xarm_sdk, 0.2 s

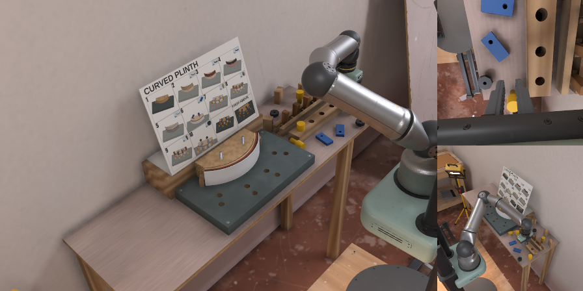R 431 -149 966, -1 0 -100, 100 1 -1, 15. Base. Camera -337 1166 1958, 58 -52 -63, -71 -70 -7
arm.set_servo_cartesian([430.9, -149.3, 965.9, -179.6, -0.1, 90.6])
arm.set_gripper_position(120)
base.move(0.0, 0.0, 0.0)

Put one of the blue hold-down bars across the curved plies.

arm.set_servo_cartesian([429.8, -135.8, 984.0, -179.7, -0.1, 99.6])
arm.set_gripper_position(278)
base.move(0.0, -0.1, 0.0)
